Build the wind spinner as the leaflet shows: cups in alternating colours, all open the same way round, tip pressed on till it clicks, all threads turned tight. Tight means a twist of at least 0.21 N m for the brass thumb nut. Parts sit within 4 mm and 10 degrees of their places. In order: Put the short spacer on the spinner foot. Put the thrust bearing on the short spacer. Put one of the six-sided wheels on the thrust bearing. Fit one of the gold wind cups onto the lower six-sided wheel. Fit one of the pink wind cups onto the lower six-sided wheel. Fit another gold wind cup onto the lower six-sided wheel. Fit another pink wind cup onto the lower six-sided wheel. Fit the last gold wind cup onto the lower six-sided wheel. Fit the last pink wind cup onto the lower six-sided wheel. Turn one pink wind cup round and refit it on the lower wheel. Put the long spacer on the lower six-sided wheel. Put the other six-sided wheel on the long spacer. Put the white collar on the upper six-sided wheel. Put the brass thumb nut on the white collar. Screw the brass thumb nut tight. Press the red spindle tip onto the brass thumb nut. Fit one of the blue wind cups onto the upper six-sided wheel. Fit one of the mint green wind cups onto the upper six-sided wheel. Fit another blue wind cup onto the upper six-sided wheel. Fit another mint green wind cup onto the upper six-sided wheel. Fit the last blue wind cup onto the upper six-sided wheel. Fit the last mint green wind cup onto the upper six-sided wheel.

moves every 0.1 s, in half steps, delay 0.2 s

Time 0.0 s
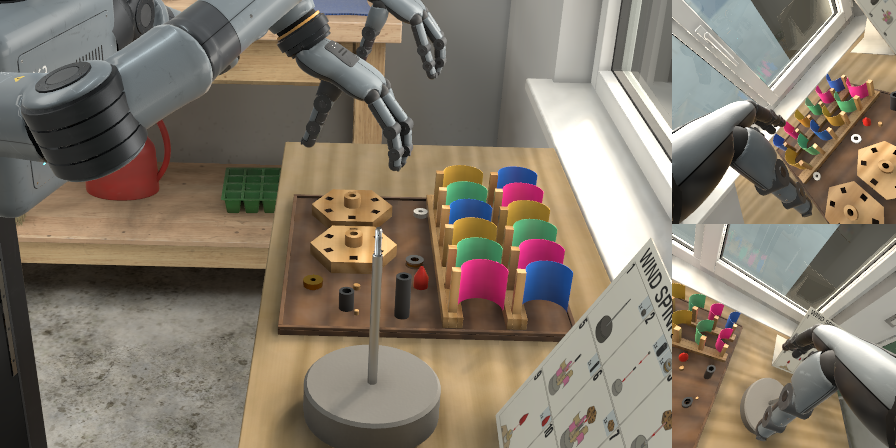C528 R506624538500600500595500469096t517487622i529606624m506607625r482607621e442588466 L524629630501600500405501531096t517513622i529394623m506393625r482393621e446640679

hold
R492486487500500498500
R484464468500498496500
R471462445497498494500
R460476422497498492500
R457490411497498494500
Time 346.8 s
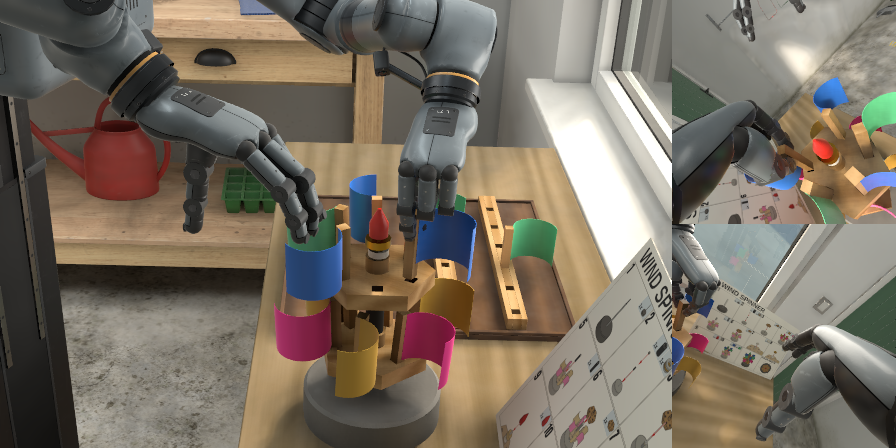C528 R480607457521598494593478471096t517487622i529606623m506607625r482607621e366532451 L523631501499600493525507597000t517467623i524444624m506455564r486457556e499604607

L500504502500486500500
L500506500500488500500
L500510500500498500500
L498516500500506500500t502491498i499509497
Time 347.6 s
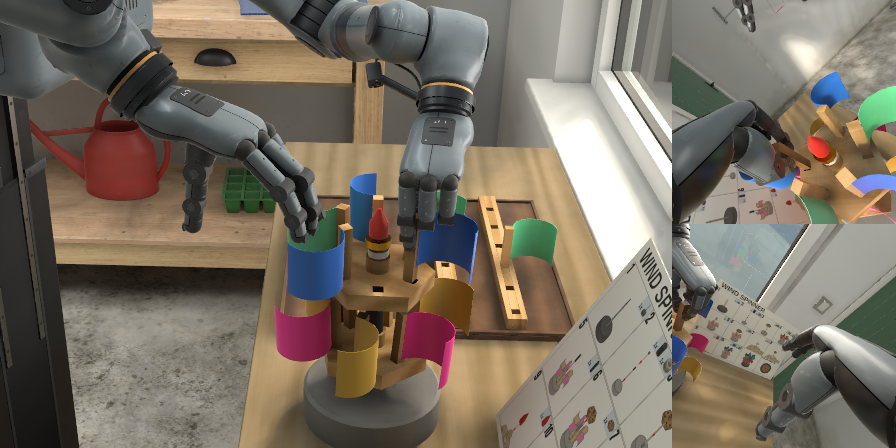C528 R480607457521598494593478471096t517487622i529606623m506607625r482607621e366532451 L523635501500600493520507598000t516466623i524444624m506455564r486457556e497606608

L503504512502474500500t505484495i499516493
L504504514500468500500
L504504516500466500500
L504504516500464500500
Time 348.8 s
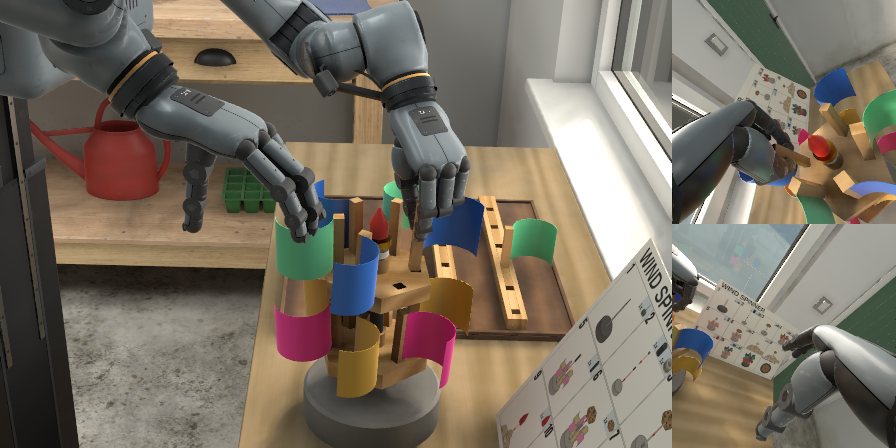C528 R480607457521598494593478471096t517487622i529606623m506607625r482607621e366532451 L525635509504600494455507589000t516466623i524445624m506455564r486457556e489616616

L494504515502464500500
L494504513502466500500
L493504511502472500500
L495504507502480500500
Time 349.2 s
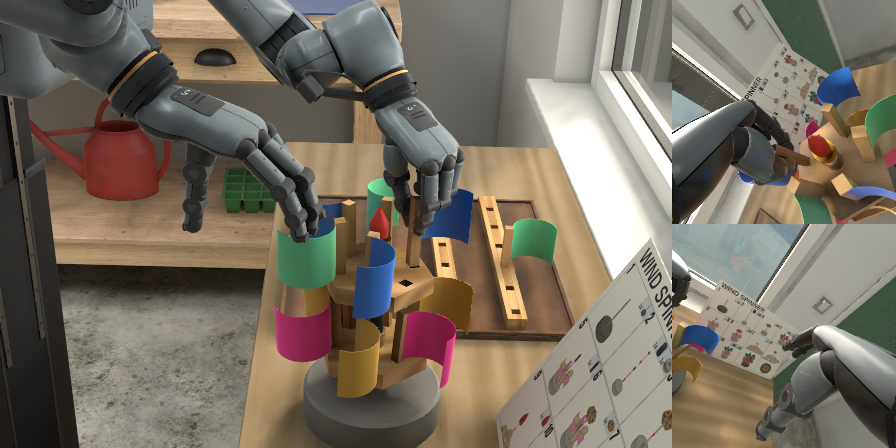C528 R480607457521598494593478471096t517487622i529606623m506607625r482607621e366532451 L525635512506600495433507574000t516466623i524445624m506455564r486457556e485620615

hold
hold
hold
L500494502
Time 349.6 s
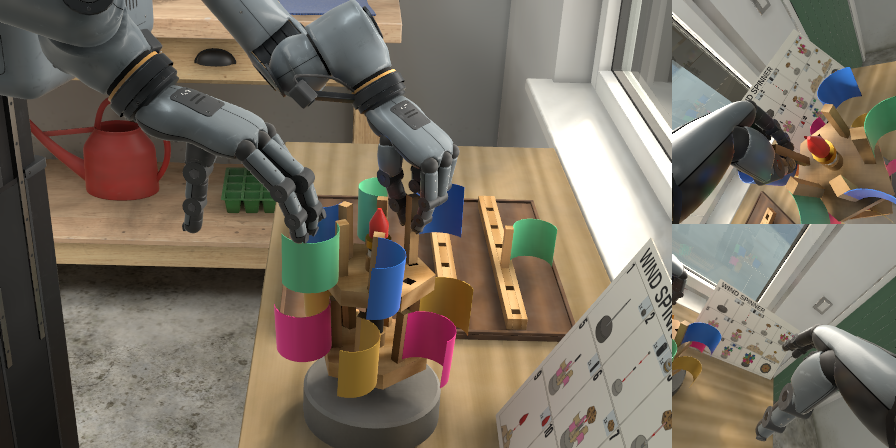C528 R480607457521598494593478471096t517487622i529606623m506607625r482607621e366532451 L524635514507600496422507563000t516466623i524445624m506455564r486457556e483622613

L500484502
L500484500t505486495i499513495
Lt505491497i500507497m500500499
Lt504493498i499506498
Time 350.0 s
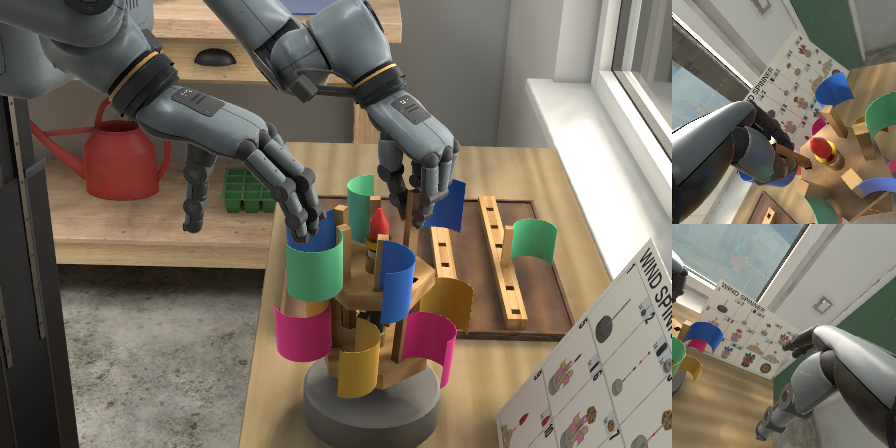C528 R480607457521598494593478471096t517487622i529606623m506607625r482607621e366532451 L524633514506600497422507563000t516466623i524445624m506455564r486457556e483621613

hold
L500500500
L500504498504506498500
L500506498505512495500
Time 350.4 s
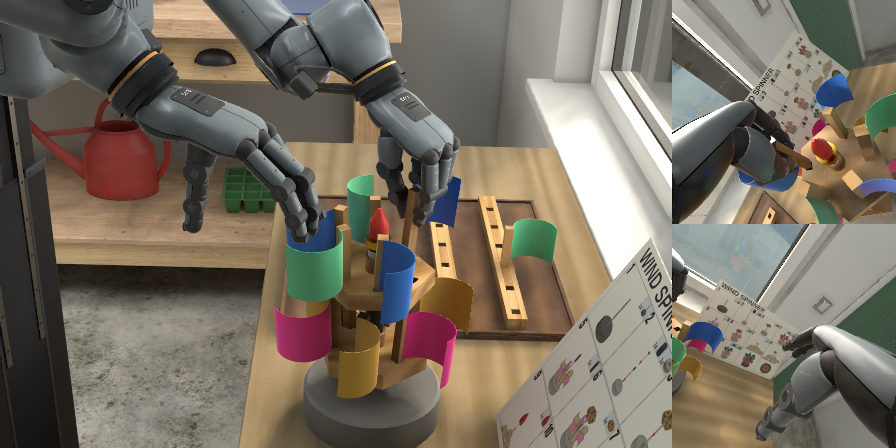C528 R480607457521598494593478471096t517487622i529606623m506607625r482607621e366532451 L524633514506600497422507563000t518466623i524443625m506455563r486457556e483621613

L500506498505512493500
L500508498505510493500
L500508498
L500508500
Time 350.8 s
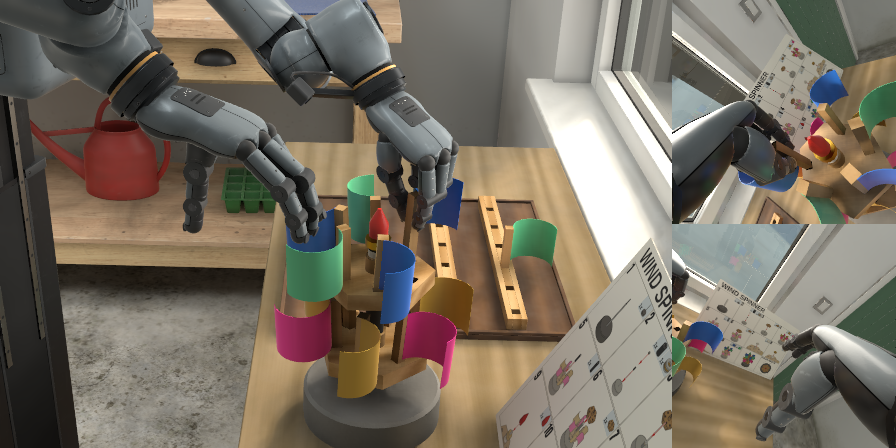C528 R480607457521598494593478471096t517487622i529606623m506607625r482607621e366532451 L524634513510599500428507569000t518466623i524443625m506455563r486457556e484620613

L498506500500494500500
L498504500500488500500
L498504500500486500500
L500506500500488500500
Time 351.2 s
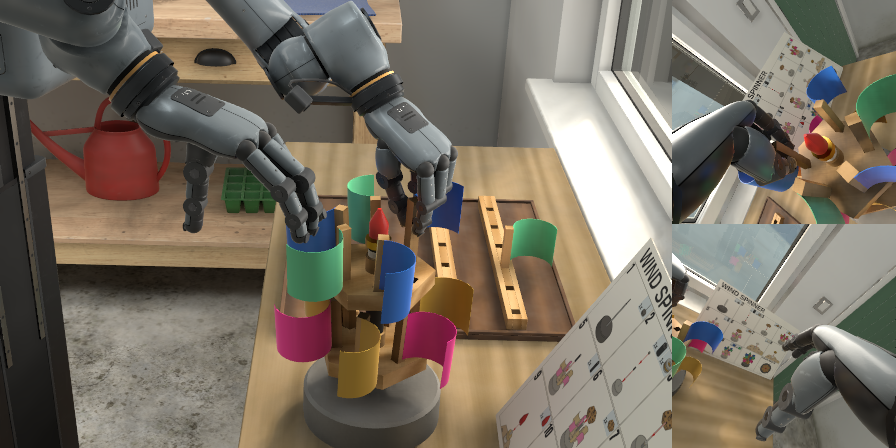C528 R480607457521598494593478471096t517487622i529606623m506607625r482607621e366532451 L524635513511599501427507568000t518466623i524443625m506455563r486457556e484620613

L500510500500498500500
L500512500500506500500
L500514502500508500500
L500514500500506500500
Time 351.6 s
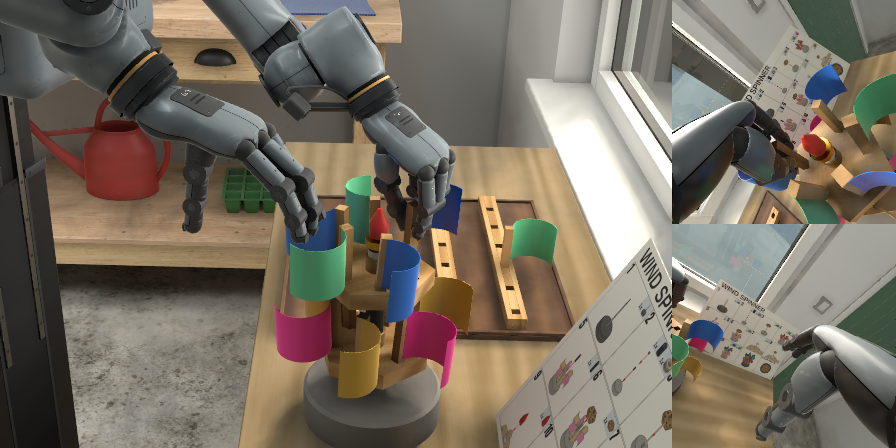C528 R480607457521598494593478471096t517487622i529606623m506607625r482607621e366532451 L523637513511599502423508564000t517466623i524443625m506455563r486457556e483621612

L500510500t501494498
hold
Lt502492498i499510497m500500501
Lt503490497i499511496
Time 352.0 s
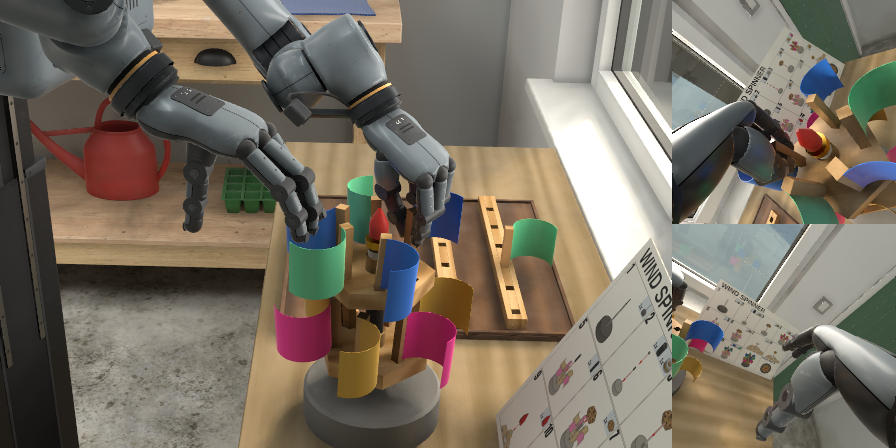C528 R480607457521598494593478471096t517487622i529606623m506607625r482607621e366532451 L524639513511599501426508567000t517466623i524443625m506455563r486457556e483621613

Lt502491498i499509497
Lt501497499i500502499m500500499
Lt500501500i500499500m500500499
Lt500501500i500498500
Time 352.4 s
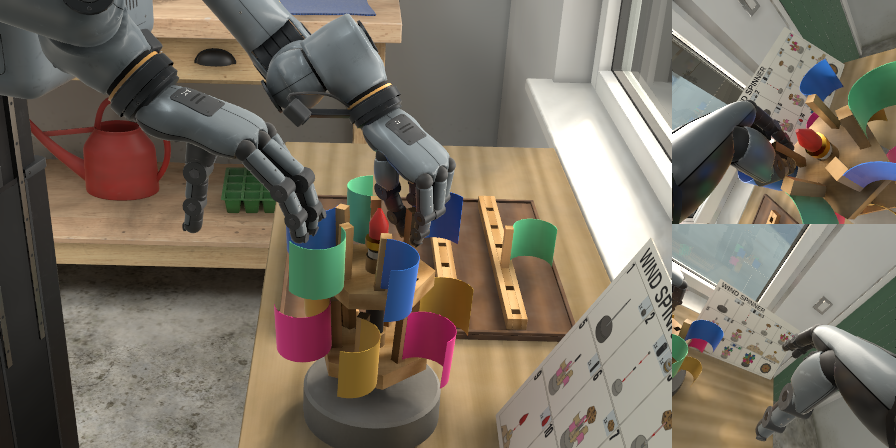C528 R480607457521598494593478471096t517487622i529606623m506607625r482607621e366532451 L524639513511599501426508567000t516466623i524444625m506455564r486457556e483621613

Lt500502500i500498500
Lt500502500i500497500
Lt501505500i501493500m500500502r500501502
Lt501505500m500500505r500501505
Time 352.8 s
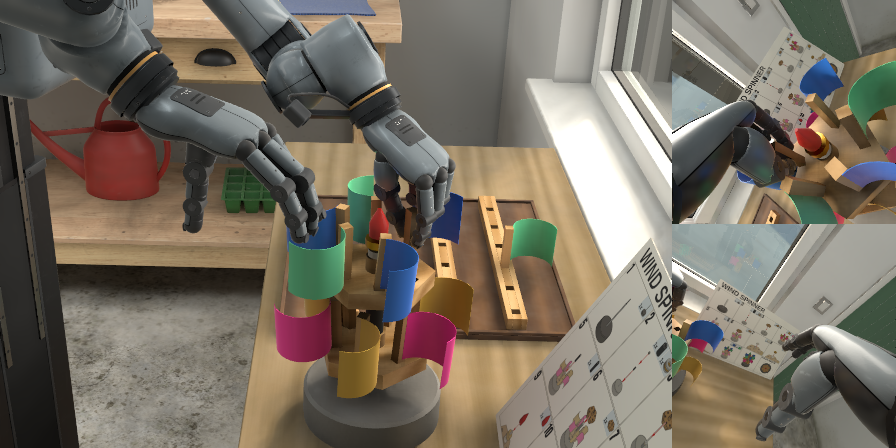C528 R480607457521598494593478471096t517487622i529606623m506607625r482607621e366532451 L523639513511599501426507567003t516468623i524442625m506455562r486457556e483621614

Lt500503500m500501510r500501505
Lr500501506
L500502500t500500501i500499500m500500507r500501505
L500496498m500500510r500501504
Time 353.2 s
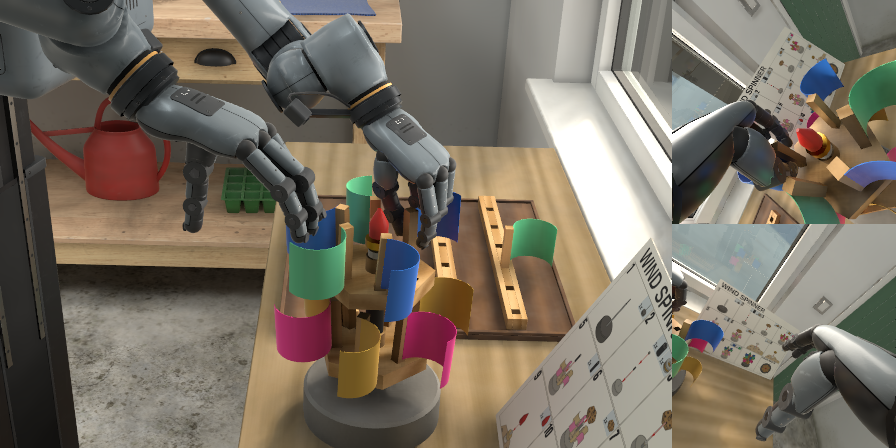C528 R480607457521598494593478471096t517487622i529606623m506607625r482607621e366532451 L524639513511599501426508566011t516473623i525435625m506456568r487459561e483621614

L500484498m500500510
L500468498m500498509r500500501
L502448500m500498502
L505428507500502500500m500500497
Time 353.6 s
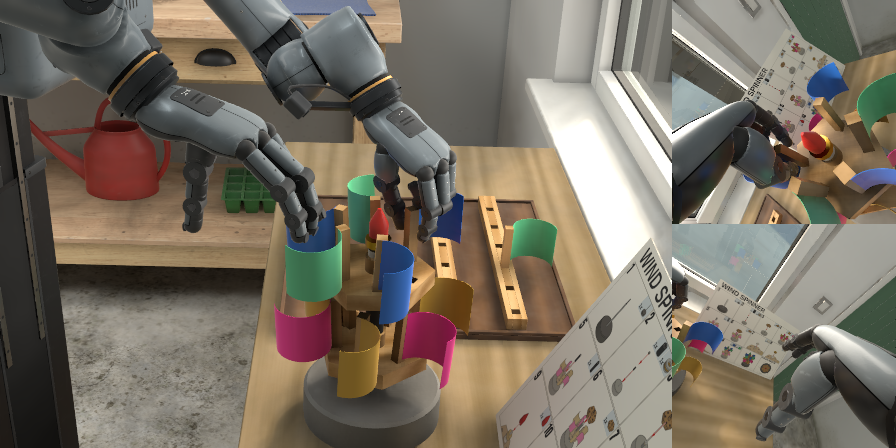C528 R480607457521598494593478471096t517487622i529606623m506607625r482607621e366532451 L524636513511599501426507567011t516473624i525434625m506457578r487460566e483621613

L510420519500506502500m500501495
L528442547498510502500
L545474571498514502500e508488564
L550512582498516504500
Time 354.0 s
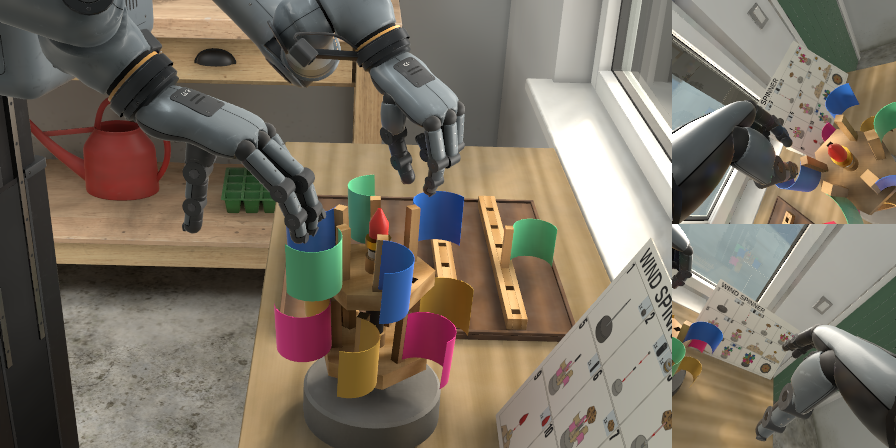C528 R480607457521598494593478471096t517487622i529606623m506607625r482607621e366532451 L525621516510599500428507569011t516473624i525434625m506456576r487460566e487618611

L550540582498514504500
L548556579498512502500
L545560575498512502500
L545560573498512502500
